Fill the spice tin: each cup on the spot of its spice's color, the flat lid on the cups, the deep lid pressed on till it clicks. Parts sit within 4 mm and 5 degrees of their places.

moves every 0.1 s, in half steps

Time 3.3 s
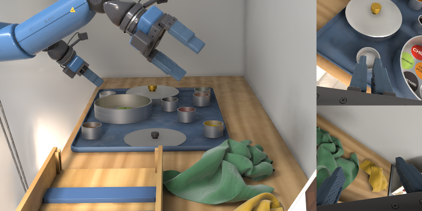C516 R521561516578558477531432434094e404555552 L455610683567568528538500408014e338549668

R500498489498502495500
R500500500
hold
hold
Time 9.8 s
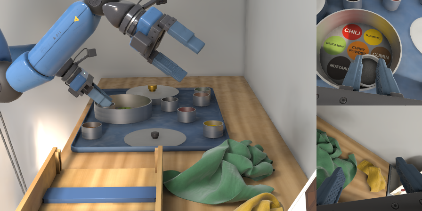C516 R521561516579557476530431435094e415576549 L466617640573568504505500400028e356578682

L500514500500500500490
L500506500500500500490
hold
L500502500500500500495
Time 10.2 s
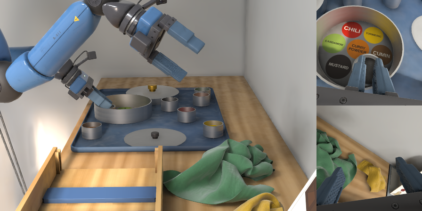C516 R521561516579557476530431435094e415576549 L466619640573568504505500400018e356578682

hold
hold
hold
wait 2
L500480500
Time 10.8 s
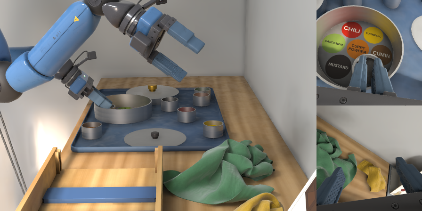C516 R521561515579557476530431435094e415576549 L466619640573568504505500400014e356578682

L499458497500504500500
L494448481500510500500
L488452462500518500500
L478474432500526500500
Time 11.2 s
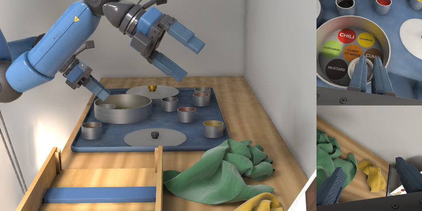C516 R521561516579557476530431435094e415576549 L465609636573568498498500400014e357578683

L470498408500530500500
L465508398500532500500
L464510395500532500500
L467510405499528502500
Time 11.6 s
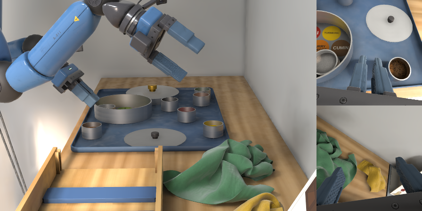C516 R521561516579557476530431435094e415576549 L457609615571568482475501403014e363579685

L472510419499524502500
L479506441500518500500
L485504465500512500500
L494502483
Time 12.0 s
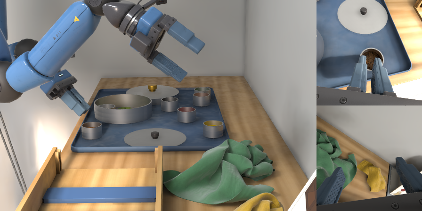C516 R521561515579557476530431435094e415576549 L453611601568568472462501408014e368581683

hold
hold
hold
L513510494498502499500
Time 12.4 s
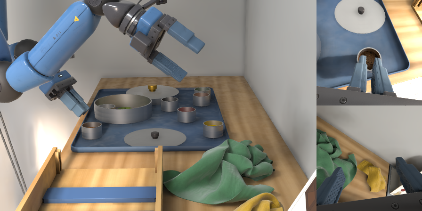C516 R521561516579557476530431435094e415576549 L453611600567568471461500408014e369581683

L526520488
L528526487500500500500
R500500500 L526528486
L519524490
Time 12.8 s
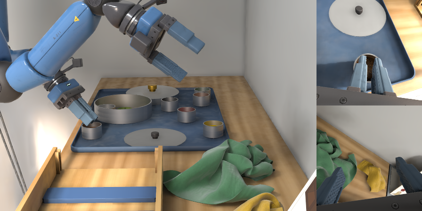C516 R521561515579557476530431435094e415576549 L459617597567568471460500408014e371582679

L510518495500500500516
L504510499
hold
hold
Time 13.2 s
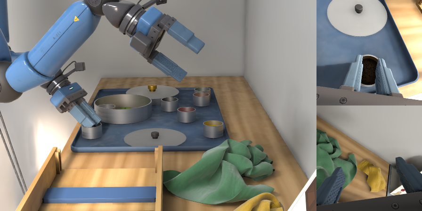C516 R521561516579557476530431435094e415576549 L460619597567568471460500408027e371582677

hold
hold
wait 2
L500482500
L499462502500498500500
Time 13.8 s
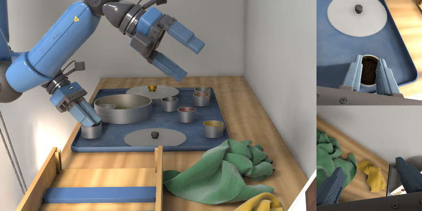C516 R521561516579557476530431435094e415576549 L460618597567568471460500408028e371582677

L504442508500492500500
L511432517500488500500
L522442538500486500500
L532460559500486500500
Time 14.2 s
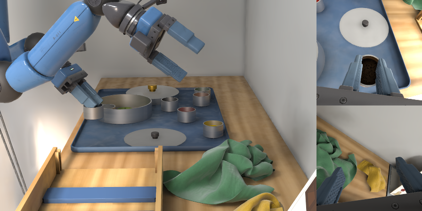C516 R521561515579557476530431435094e414576549 L462605602569568476468500405028e372582676

L541482575500484500500
L548496584500484500500
L549500588500484500500
L546502585500484500500
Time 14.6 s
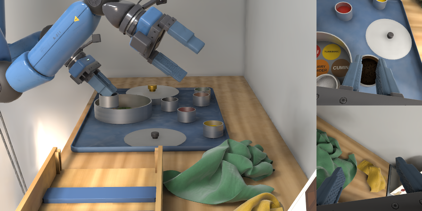C516 R521561516579557476530431435094e414576549 L472603619571569484479499402028e368582675

L538508571501486498500
L531512556501490498500
L522512540500492500500
L513510524500494500500
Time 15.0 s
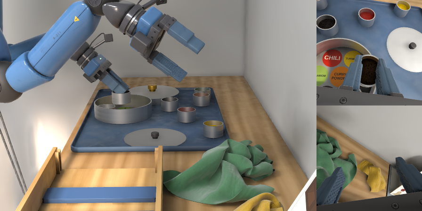C516 R521561516579557476530431435094e415576549 L479605632572568490487499401028e367582673

L505506510
L501502503
hold
hold
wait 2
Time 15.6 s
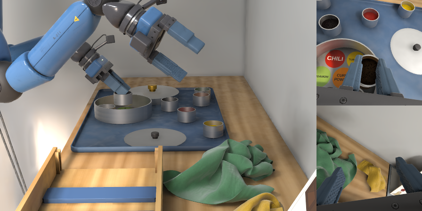C516 R521561516579557476530431435094e415576549 L480606634572568491488500401028e367582673

L500508500
L500518500
L500524500
L498528499
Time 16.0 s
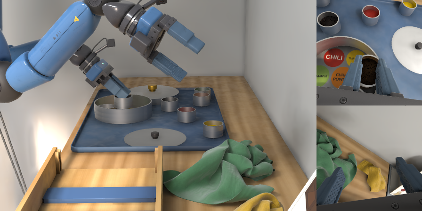C516 R521561516579557476530431435094e415576549 L480610634572568491488500401028e366582673

L495532496
L491534495
L491530497
L494524498500500500490
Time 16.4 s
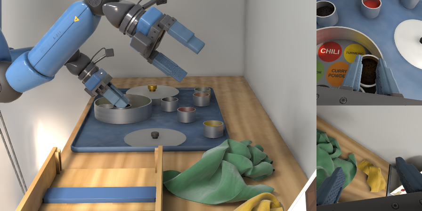C516 R521561516579557476530431435094e415576549 L479617633573568491488500401028e365581674

L498514499500500500490
L500506500500500500490
L498504499500500500493
L500500500
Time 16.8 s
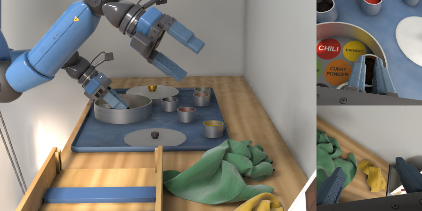C516 R521561516579557476530431435094e414576549 L479619633573568491488500401018e365581674

hold
hold
hold
hold
L500482500
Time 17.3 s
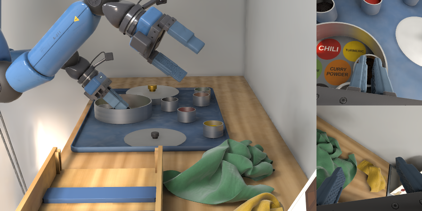C516 R521561516579557476530431435094e415576549 L479618633573568491488500401014e365581674

L501462498
L511448493500502500500
L524446486
L546462472501502498500
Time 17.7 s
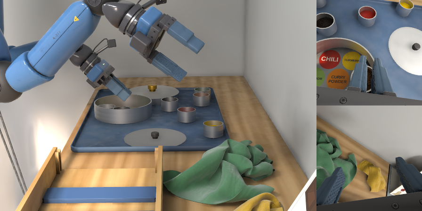C516 R521561516579557476530431435094e415576549 L483608630573568490487500401014e368582672

L566484458499504497500
L580500450499506497500
L584506450
L582506449501504498500
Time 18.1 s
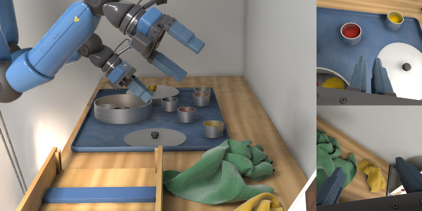C516 R521561516579557476530431435094e414576549 L500608620574567488484500401014e385583664

L583506447499506496500
L583506447499506496500
L582506449499504497500
L582508449499504497500
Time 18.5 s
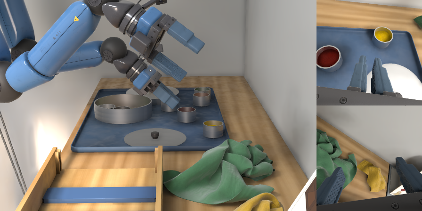C516 R521561516579557476530431435094e415576549 L519609608575565485480500402014e402579655

L581508449499506497500
L570506455
L557504466501504498500
L539502476
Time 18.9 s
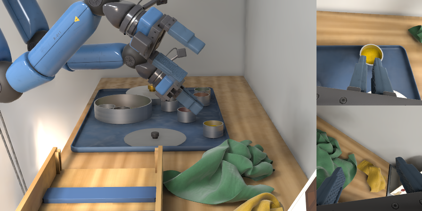C516 R522561515579557476530431435094e415576549 L534611599575564483477500403014e418572647

L523500485
L509500493
L503500499
hold
hold
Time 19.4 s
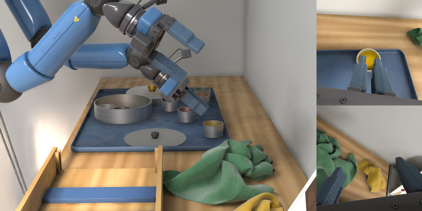C516 R521561516579557476530431435094e414576549 L536611598575564482477500403014e421570645

L514510497
L528520493
L531526490
L529528491
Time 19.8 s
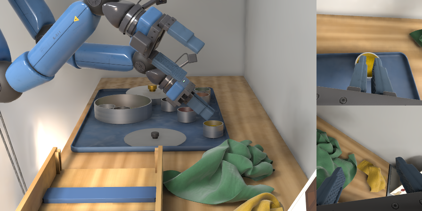C516 R521561516579557476530431435094e414576549 L541615596575564482477500403014e426566643

L521524495499500497500
L511518498499500497516
L504510499
L500502500
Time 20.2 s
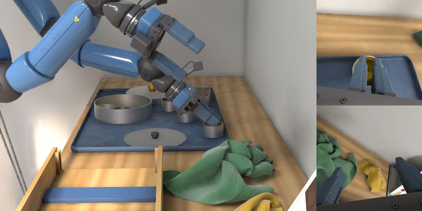C516 R521561516579557476530431435094e415576549 L544619595576563482477500403014e430563641

hold
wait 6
L500498500
hold
hold
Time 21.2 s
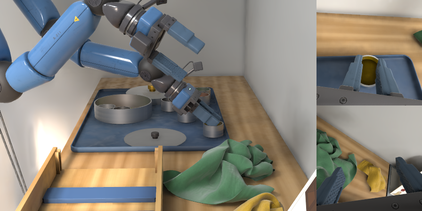C516 R521561516579557476530431435094e415576549 L544619595576563482477500403027e430563641

hold
L497478501
L497456501
L491436507500498500500
